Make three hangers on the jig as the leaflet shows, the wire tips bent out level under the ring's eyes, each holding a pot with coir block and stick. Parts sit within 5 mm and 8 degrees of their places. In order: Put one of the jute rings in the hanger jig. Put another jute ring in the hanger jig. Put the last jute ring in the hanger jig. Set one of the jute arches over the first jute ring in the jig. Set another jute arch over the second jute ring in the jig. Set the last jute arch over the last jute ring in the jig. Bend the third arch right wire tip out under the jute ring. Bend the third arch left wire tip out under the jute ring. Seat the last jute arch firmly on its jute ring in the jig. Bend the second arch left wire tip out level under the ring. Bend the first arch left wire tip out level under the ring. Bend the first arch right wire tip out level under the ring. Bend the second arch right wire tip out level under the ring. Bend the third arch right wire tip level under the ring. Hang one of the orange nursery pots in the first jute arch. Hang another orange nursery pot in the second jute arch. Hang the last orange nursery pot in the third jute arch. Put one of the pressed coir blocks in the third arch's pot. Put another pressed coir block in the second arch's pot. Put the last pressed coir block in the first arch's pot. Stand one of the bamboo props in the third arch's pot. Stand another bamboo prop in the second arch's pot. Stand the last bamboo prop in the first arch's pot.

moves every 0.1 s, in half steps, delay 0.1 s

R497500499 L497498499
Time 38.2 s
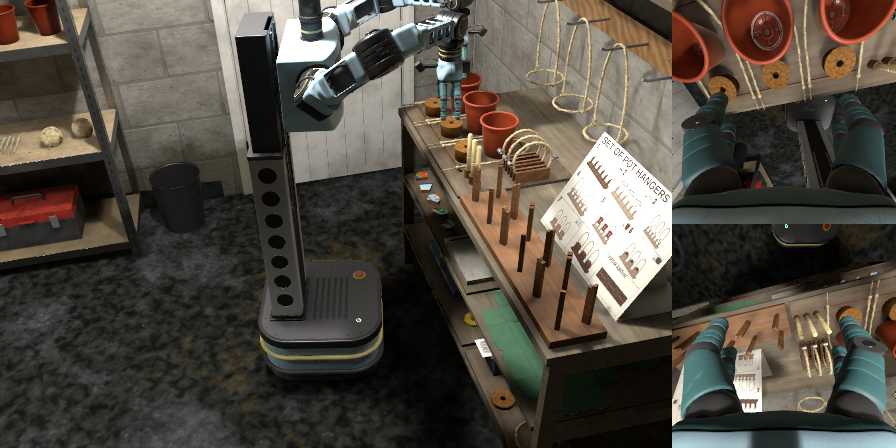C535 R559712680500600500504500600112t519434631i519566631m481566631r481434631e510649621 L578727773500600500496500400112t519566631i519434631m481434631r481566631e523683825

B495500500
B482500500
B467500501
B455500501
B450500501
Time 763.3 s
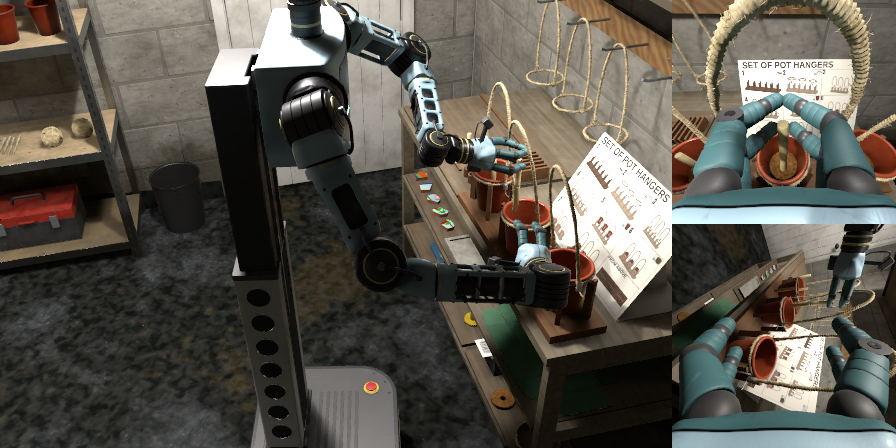C535 R578725533501538592519409537100t519442631i519558631m481558631r481442631e502691488 L595716609596525513514500401000t518505630i519492631m481487631r481512631e531673672

L534570510
L519568509499502503500
L508560509
L501540506
hold
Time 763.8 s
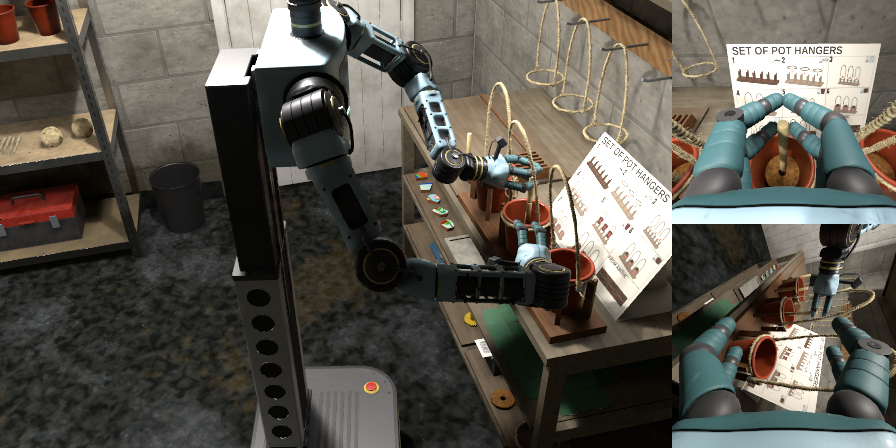C535 R578725533501538592519409537100t519442631i519558631m481558631r481442631e502691488 L602729610596526513513500401000t518505630i519492631m481487631r481512631e530677667

hold
L498502501
hold
hold
hold
L498508501
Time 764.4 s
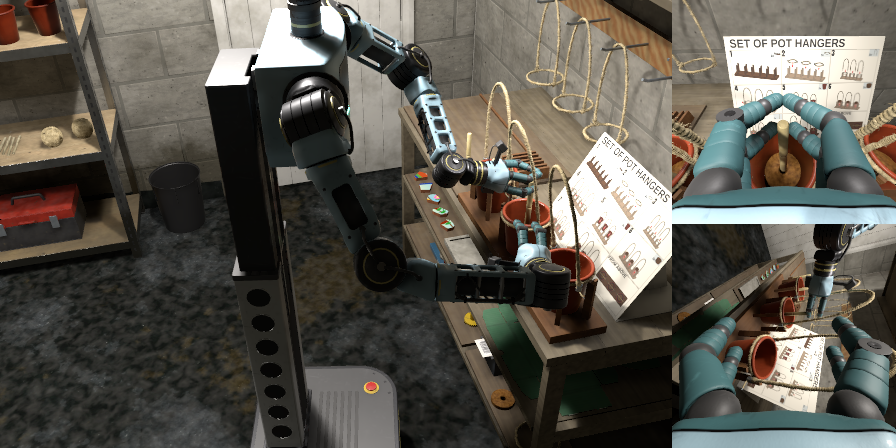C535 R578725533501538592519409537100t519442631i519558631m481558631r481442631e502691488 L602732610596526512513500401000t518505630i519492631m481487631r481512631e530678666

L498518501
L498524501
L498524501
L498528501502500499500
L497534502
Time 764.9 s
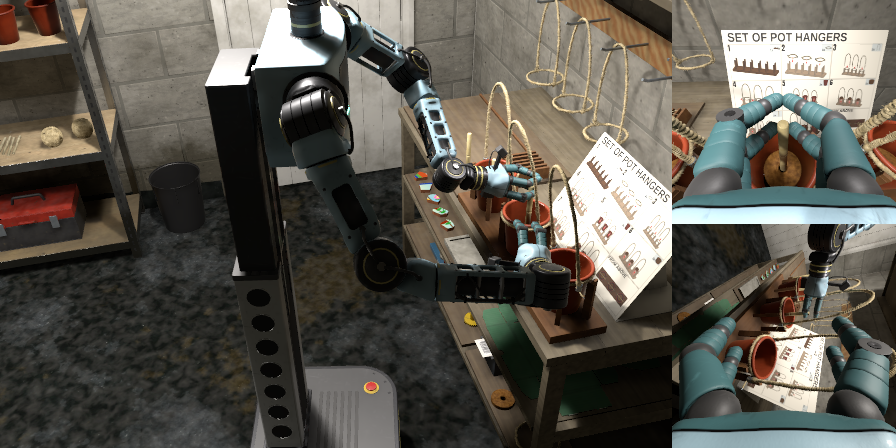C535 R578725533501538592519409537100t519442631i519558631m481558631r481442631e502691488 L602736610596526513513500401000t518505630i519492631m481487631r481512631e530679664

L497540502
L497544502
L497540502
L497532502
L497518502i500504498
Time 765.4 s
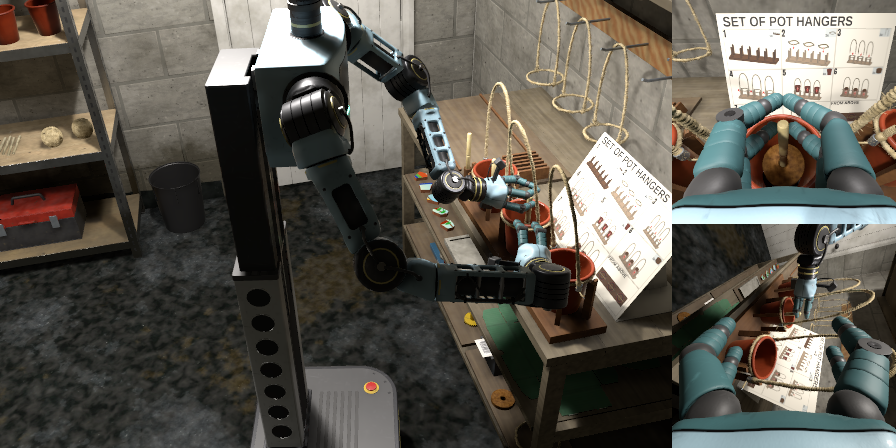C535 R578725533501538592519409537100t519442631i519558631m481558631r481442631e502691488 L602744610596526513513501401000t518505630i519492631m481487631r481512631e528682660

L498510501
hold
L498500501i500503499
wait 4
L498498504
hold
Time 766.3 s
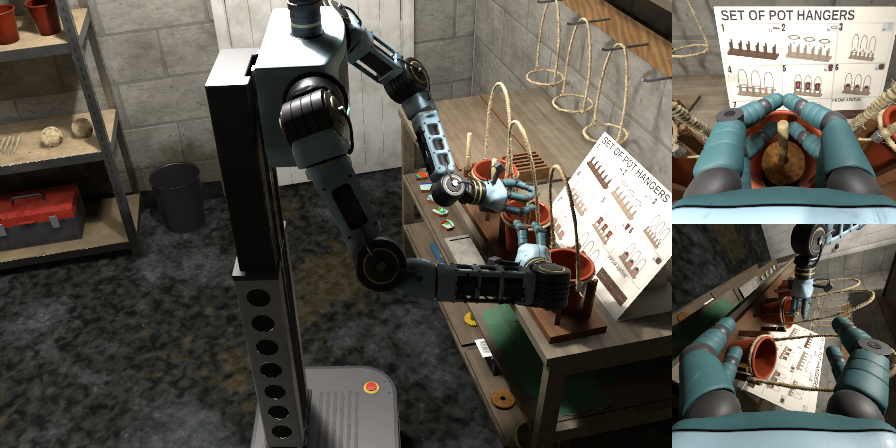C535 R578725533501538592519409537100t519442631i519558631m481558631r481442631e502691488 L602746610596526513513501401000t518505630i519492630m481487631r481512631e528684659

hold
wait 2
Lt500500499i500502499m500505499r500495499
Lt500505500i500497500m500500499r500500499
Lt500512501i500490501m500495500r500506500
Lt500513501i500488501m500494500r500508500
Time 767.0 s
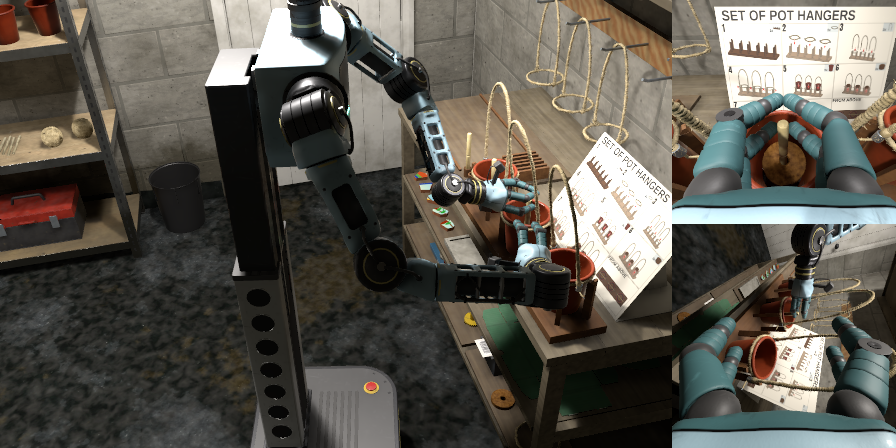C535 R578725533501538592519409537100t519442631i519558631m481558631r481442631e502691488 L602746611596526513513501401000t518507630i519492630m481486631r481512631e528683659

Lm500494500r500507500
Lm500497500
hold
hold
hold
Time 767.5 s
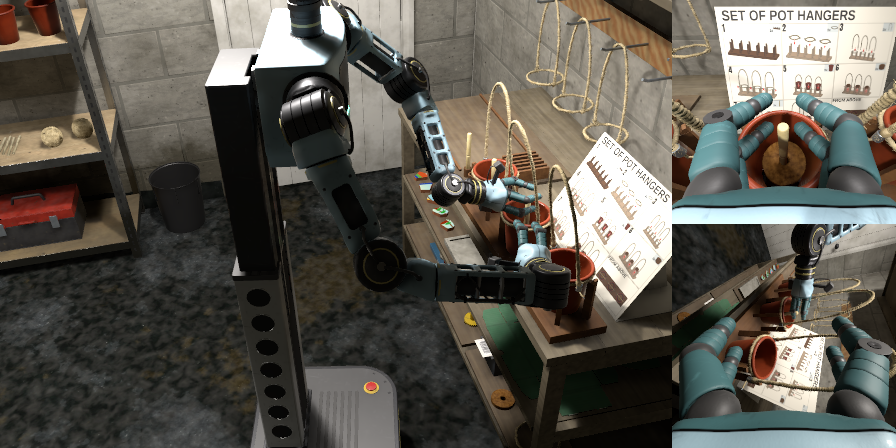C535 R578725533501538592519409537100t519442631i519558631m481558631r481442631e502691488 L602746611596526513513501401023t518520631i519480631m481480631r481520631e528683659

hold
L491496501
L476488498
L459480494
L451474492
L443470490e498492520
L435464487
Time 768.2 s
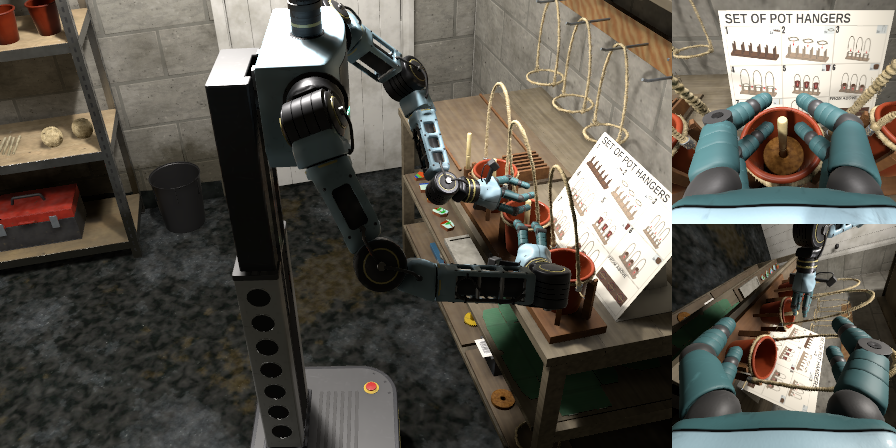C535 R578725533501538592519409537100t519442631i519558631m481558631r481442631e502691488 L597743610596526512513501401024t518520631i519480631m481480631r481520631e527683662

L433462488
L440466489
L454474492
hold
hold
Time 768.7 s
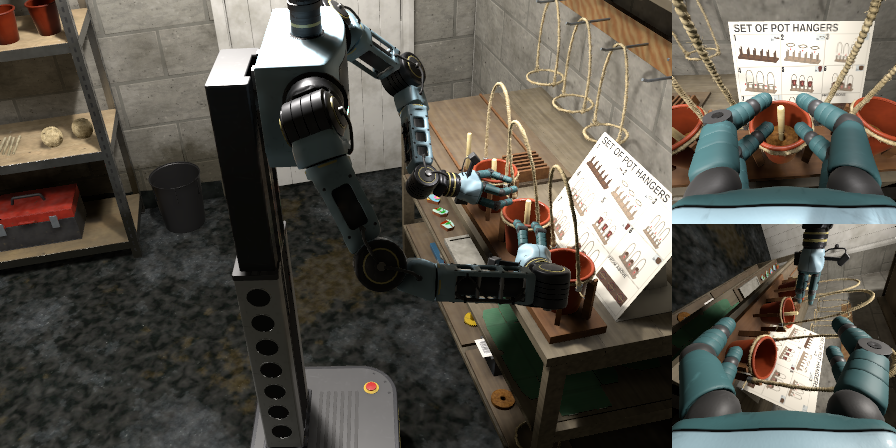C535 R578725533501538592519409537100t519442631i519558631m481558631r481442631e502691488 L585737607596526512513501401024t518520631i519480631m481480631r481520631e526682665

hold
hold
L492478495494502497500
L488454491487502494500
L482428485479502492500
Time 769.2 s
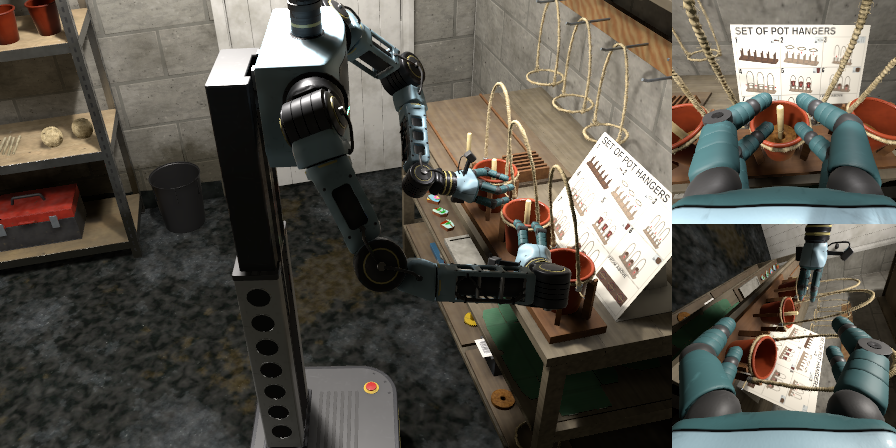C535 R578725533501538592519409537100t519442631i519558631m481558631r481442631e502691488 L583734607596525512512499401024t518520631i519480631m481480631r481520631e526682666

L480412482476502491500
L478400478472504488500
L480396477471504487500
L482396481472504488500
L488398484476502491500
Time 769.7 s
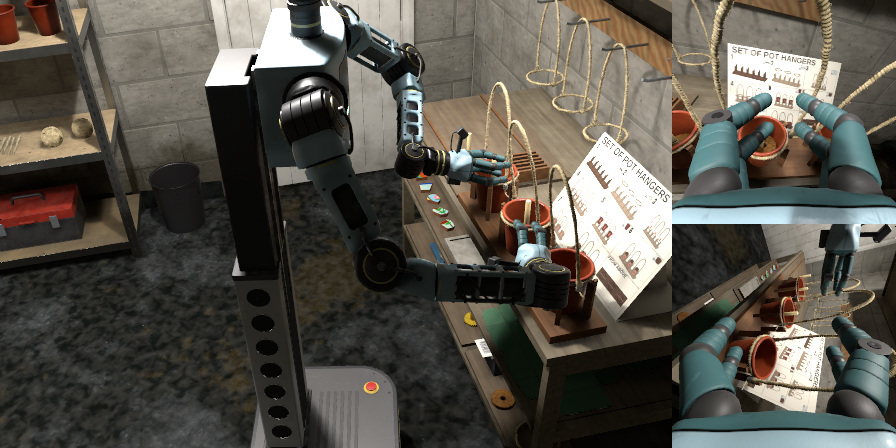C535 R578725533501538592519409537100t519442631i519558631m481558631r481442631e502691488 L579716602598521505509481402024t518520631i519480631m481480631r481520631e526679671

L497402490484502493500
L504412495490502494500
L509424499
L510438501498500497500
L506460503
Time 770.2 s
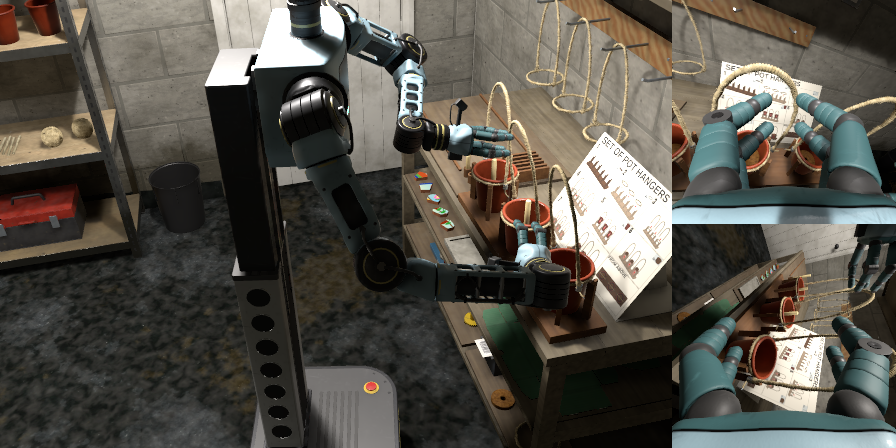C535 R578725533501538592519409537100t519442631i519558631m481558631r481442631e502691488 L580697600598518502507471405024t518520631i519480631m481480631r481520631e528673674

L502478503
hold
hold
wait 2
L509500504
L520500507e506488503
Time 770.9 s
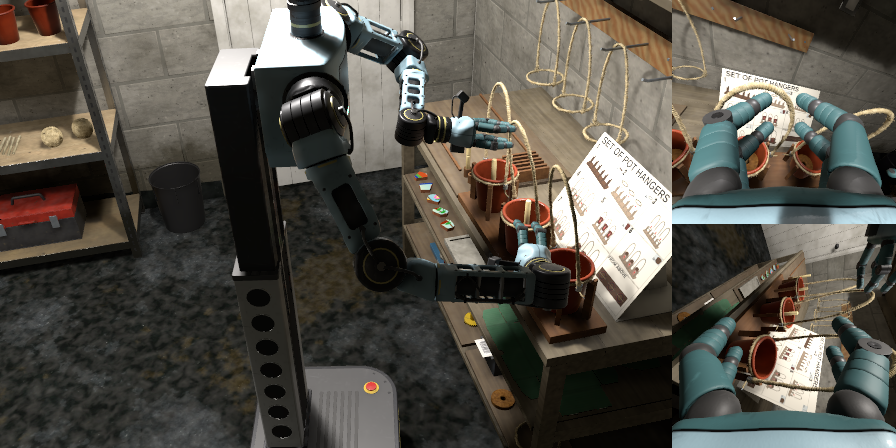C535 R578725533501538592519409537100t519442631i519558631m481558631r481442631e502691488 L581694601598517502507471405024t518520631i519480631m481480631r481520631e529672675

L527498507
L527496507
L527496507
L526496508
L526494508
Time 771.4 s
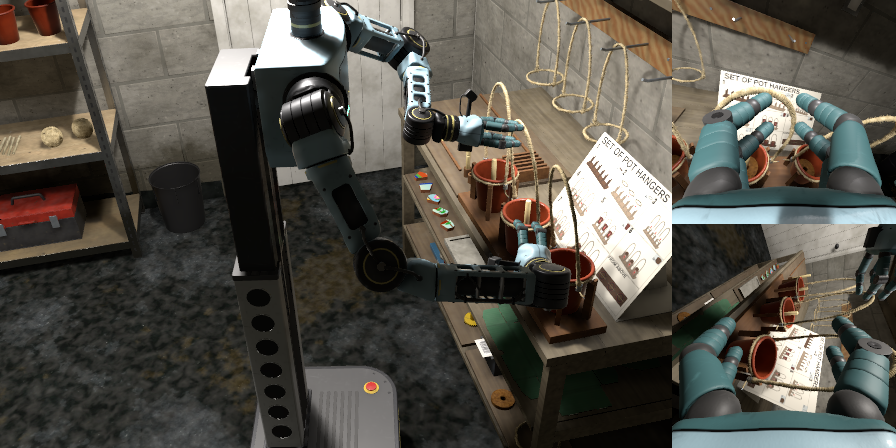C535 R578725533501538592519409537100t519442631i519558631m481558631r481442631e502691488 L586694602598517502507471405024t518520631i519480631m481480631r481520631e530670676

L526494508
L523496507
L519498505
L514498504
L511498503
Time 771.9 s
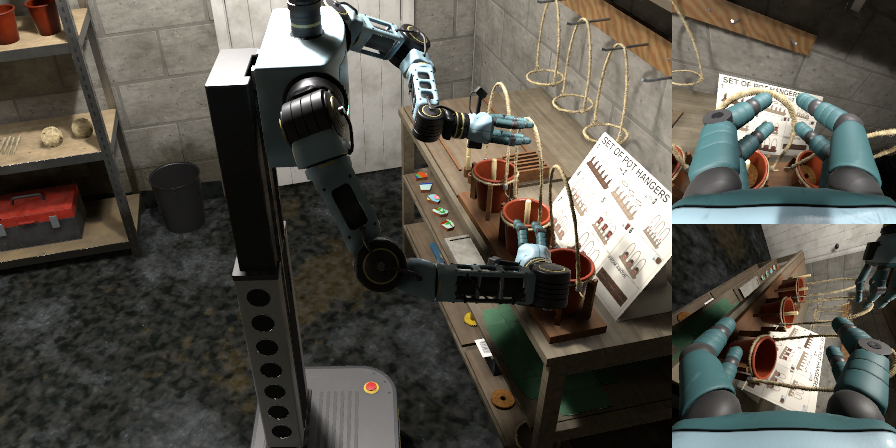C535 R578725533501538592519409537100t519442631i519558631m481558631r481442631e502691488 L591693603598517502507471405024t518520631i519480631m481480631r481520631e530669676

L509498504
L509498504
L509498504
L509498504
L509498504
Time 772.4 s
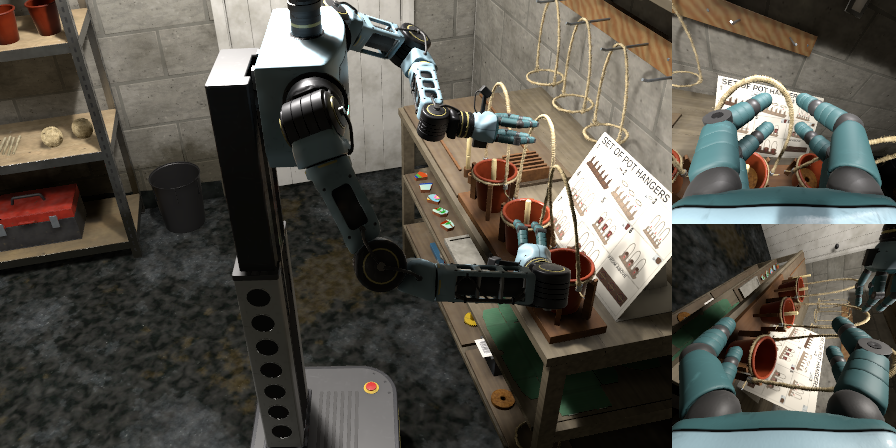C535 R578725533501538592519409537100t519442631i519558631m481558631r481442631e502691488 L594693603598517502507471405024t518520631i519480631m481480631r481520631e531668676

L509498504
hold
hold
hold
L498498501
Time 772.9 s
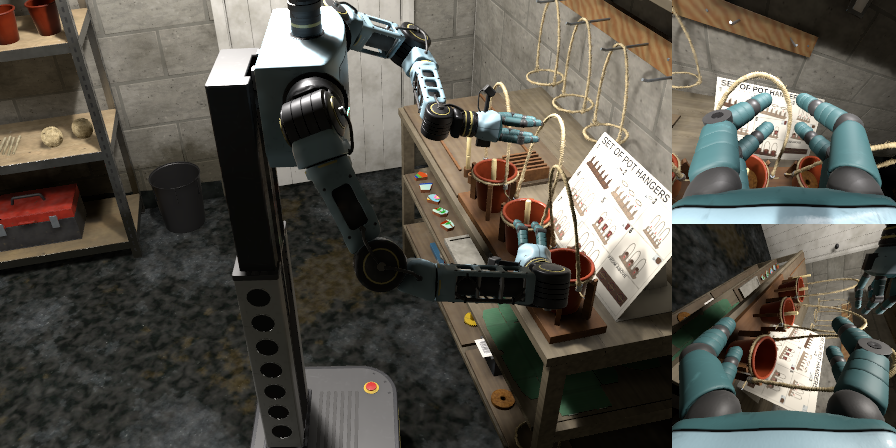C535 R578725533501538592519409537100t519442631i519558631m481558631r481442631e502691488 L596693604598517502507471405024t518520631i519480631m481480631r481520631e531667677

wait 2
L493498500
L487498498
L483500498
L483500498
L481498499
L483498498
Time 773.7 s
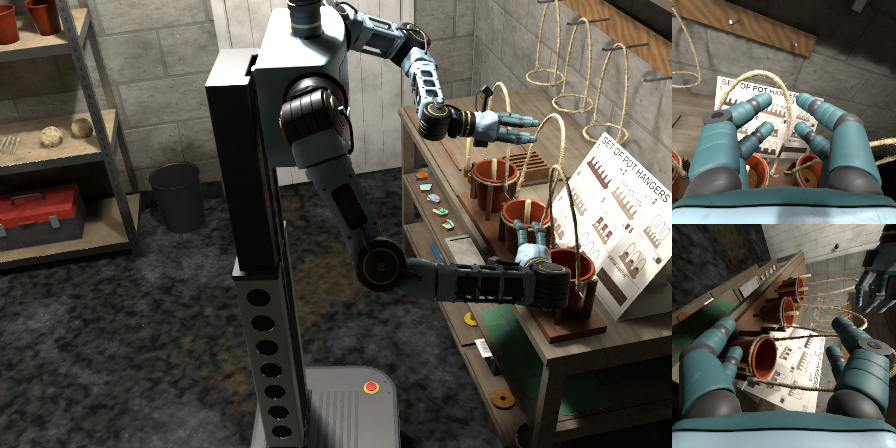C535 R578725533501538592519409537100t519442631i519558631m481558631r481442631e502691488 L594693603598517502507471405024t518520631i519480631m481480631r481520631e530668677

L487498498
hold
L496500500
hold
hold
hold
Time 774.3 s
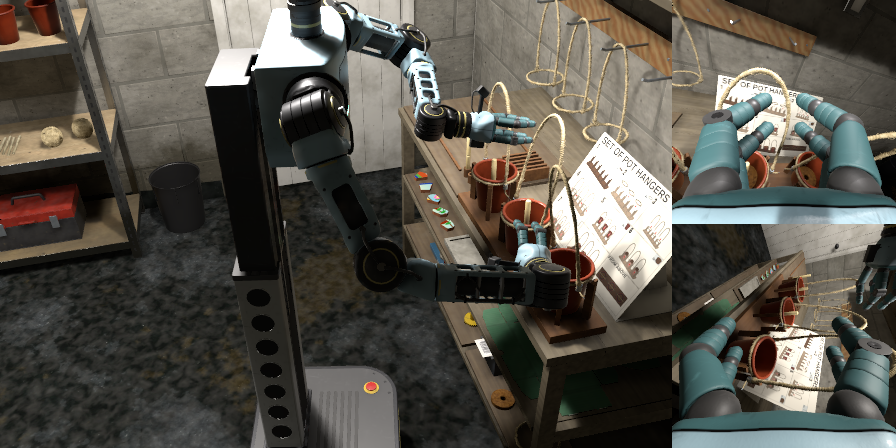C535 R578725533501538592519409537100t519442631i519558631m481558631r481442631e502691488 L592693603598517502507471405024t518520631i519480631m481480631r481520631e530668676

L486510520501498502500t500499500i500502500m500501500r500499500
L473520541504494502500i500501500
L457536565504492502500
L448546584506490503500
L442554599506488503500
L441560609508486505500
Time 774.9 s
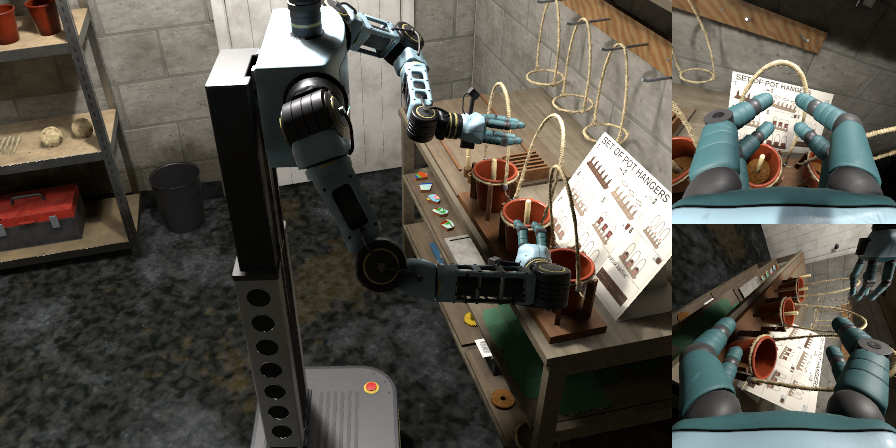C535 R578725533501538592519409537100t519442631i519558631m481558631r481442631e502691488 L587698612598519506511473404022t518519631i519481631m481481631r481520631e526669682

L443560612508484505500
L448560617509484507500
L453562621509484507500
L459562624509484507500e447472545
L465560625508484505500
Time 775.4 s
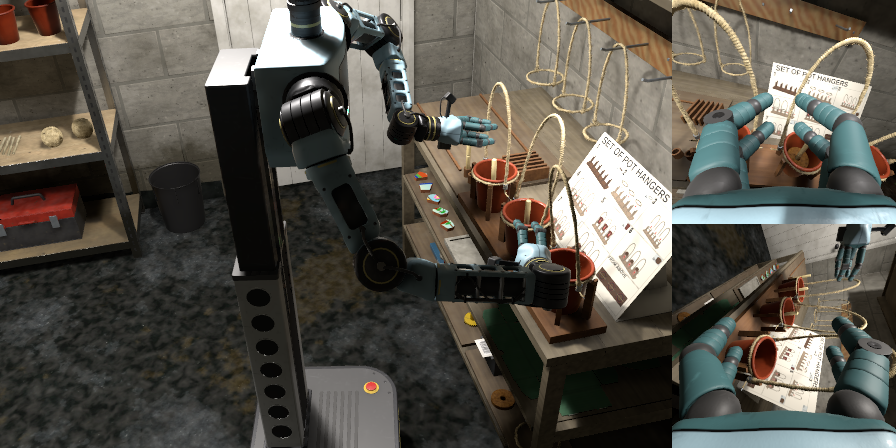C535 R578725533501538592519409537100t519442631i519558631m481558631r481442631e502691488 L576711635596522517521479405022t518519631i519481631m481481631r481520631e513666694

L467560626509484507500
L468560628510484506500
L468558628510484506500
L468558628509484507500
L470558627508484505500
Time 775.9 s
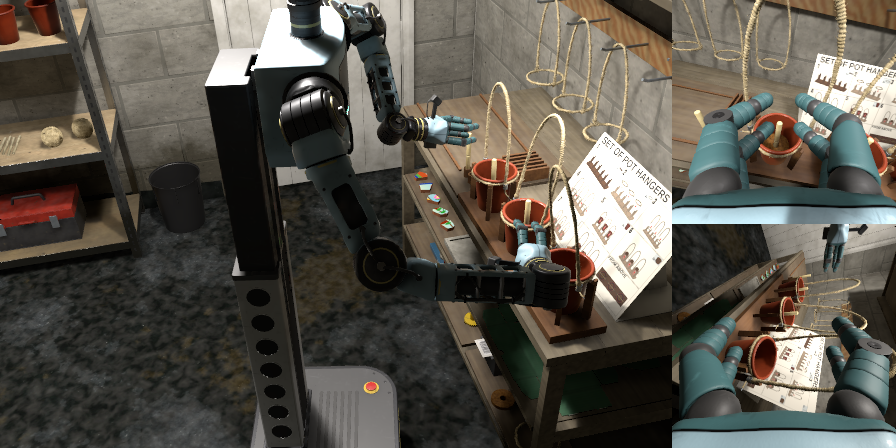C535 R578725533501538592519409537100t519442631i519558631m481558631r481442631e502691488 L569725664593524529533487407022t518519631i519481631m481481631r481520631e501660702

L472558626509484507500
L477556623509484507500
L492552616509484507500
L509546606508484505500
L526540596508484505500
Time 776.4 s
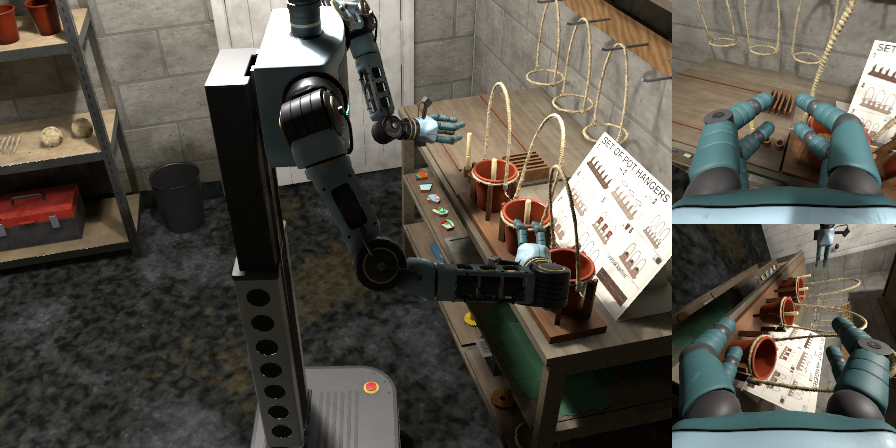C535 R578725533501538592519409537100t519442631i519558631m481558631r481442631e502691488 L565735687588525539542493410022t518519631i519481631m481481631r481519631e497658704

L538534584508486505500e523510489
L541526569506488506500
L536518553505490504500
L522510533
hold
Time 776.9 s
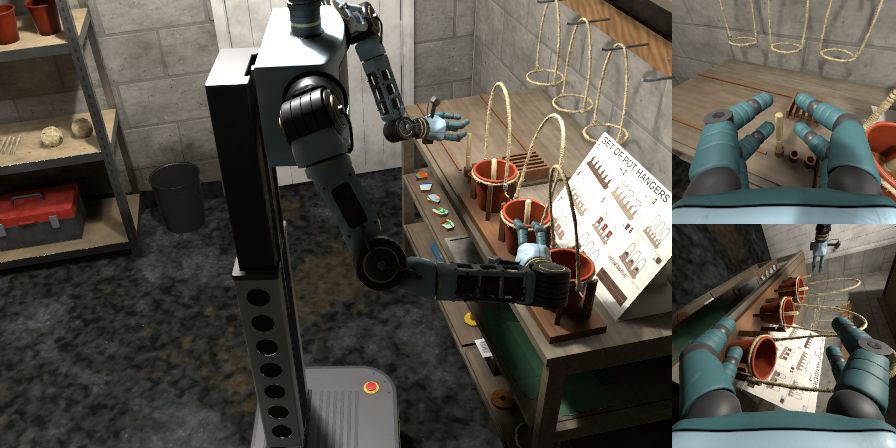C535 R578725533501538592519409537100t519442631i519558631m481558631r481442631e502691488 L572743704584526548550498414022t518519631i519481631m481481631r481519631e501660702

L502500503501498502500
hold
hold
hold
L508512505
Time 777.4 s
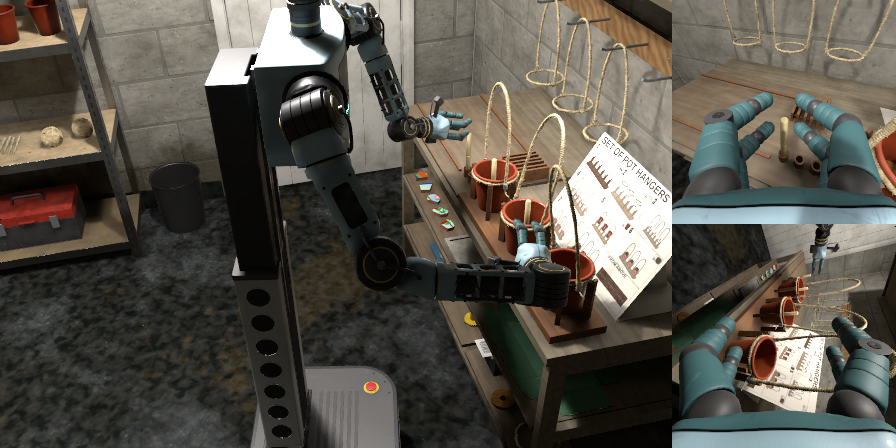C535 R578725533501538592519409537100t519442631i519558631m481558631r481442631e502691488 L573743707583526550552500415022t518519631i519481631m481481631r481519631e502661702

L516524511
L523532515
L524532514
L520526511
L518520510
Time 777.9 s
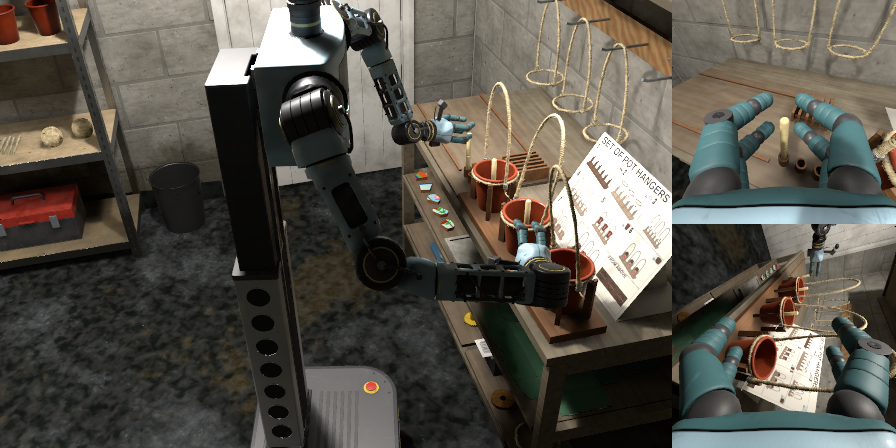C535 R578725533501538592519409537100t519442631i519558631m481558631r481442631e502691488 L577749709583526550552500415022t518519631i519481631m481481631r481519631e505665698

L515516510
L514512508
hold
L504502502
L500500500
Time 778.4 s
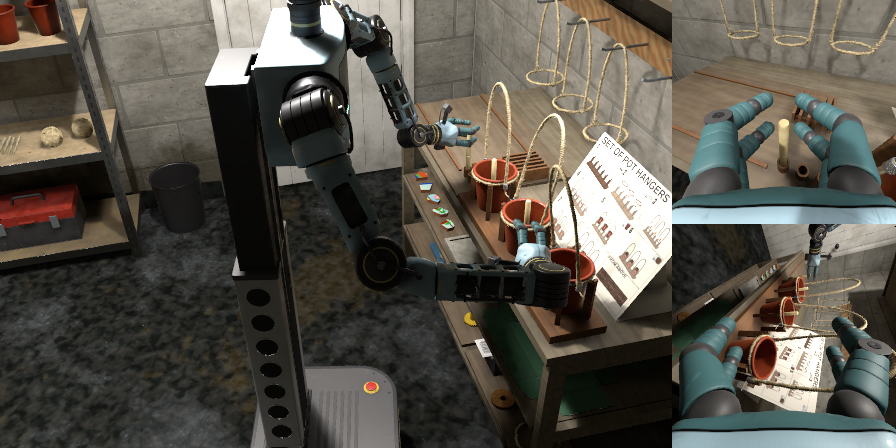C535 R578725533501538592519409537100t519442631i519558631m481558631r481442631e502691488 L581752711583526550552500415022t518519631i519481631m481481631r481519631e507668697

hold
hold
Lt500495500i500506500m500505500r500495500
hold
Lt500495500i500506500m500505500r500495500
Lt500495500i500506500m500505500r500495500
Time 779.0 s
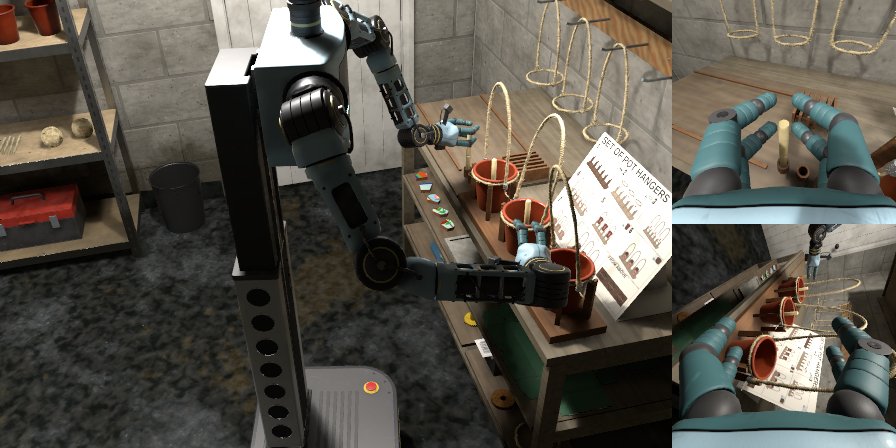C535 R578725533501538592519409537100t519442631i519558631m481558631r481442631e502691488 L581752711583526550552500415013t518515631i519486631m481485631r481516631e507668696

Lt500495500i500506500m500505500r500495500
Lt500495500i500506500m500505500r500495500
Lt500495500i500506500m500500499r500501500
Lt500495500r500501500
Lt500498499i500504498m500506498r500494498
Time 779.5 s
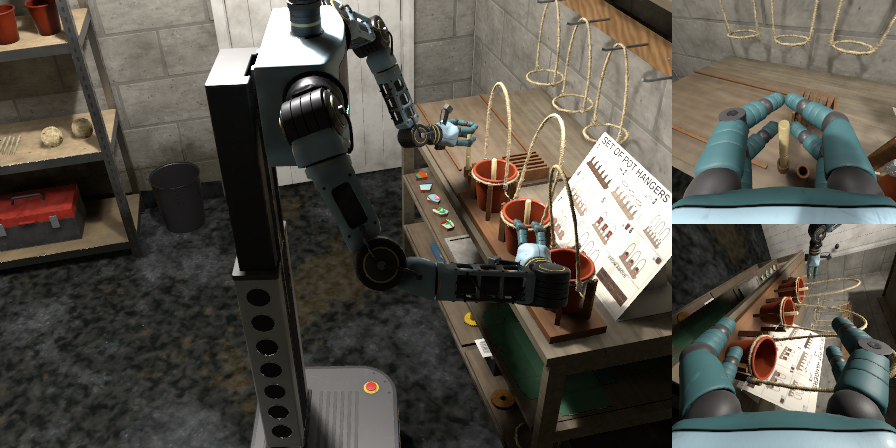C535 R578725533501538592519409537100t519442631i519558631m481558631r481442631e502691488 L581752711583526550552500415000t518507632i519493632m481487631r481514632e507668696

Lt500496497i500508495m500511496r500489496
Lt500499498i500504497m500507498r500492497
hold
hold
Lr500494498
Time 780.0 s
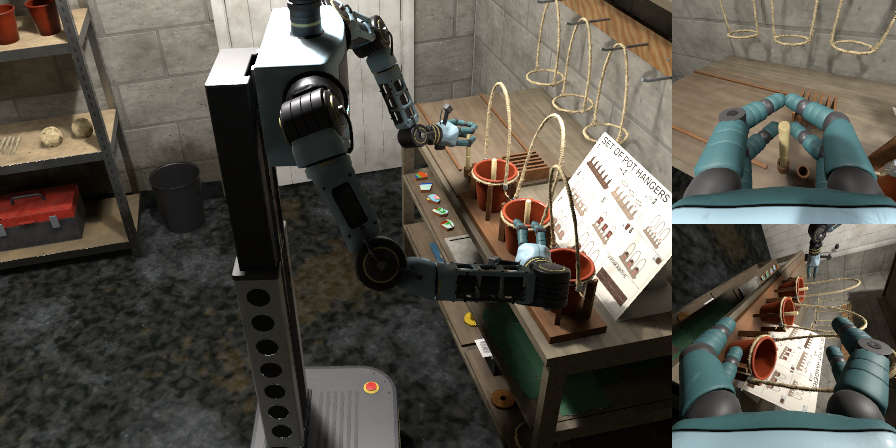C535 R578725533501538592519409537100t519442631i519558631m481558631r481442631e502691488 L581752711583526550552500415000t518508630i519494630m481489631r481512631e507668696

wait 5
L498498497
hold
hold
hold
hold
L497488499
L497476499
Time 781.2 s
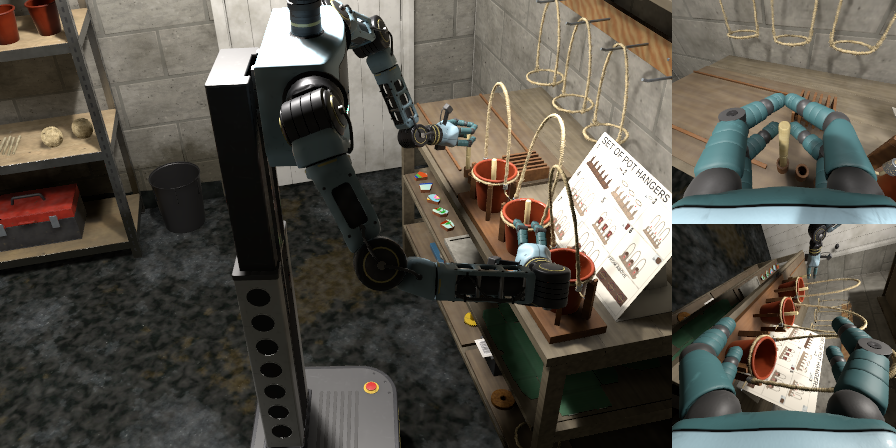C535 R578725533501538592519409537100t519442631i519558631m481558631r481442631e502691488 L581752711583526550552500415000t518508630i519494630m481489631r481512631e507668696

L498468501
L498468501
L497476499
hold
L499494498
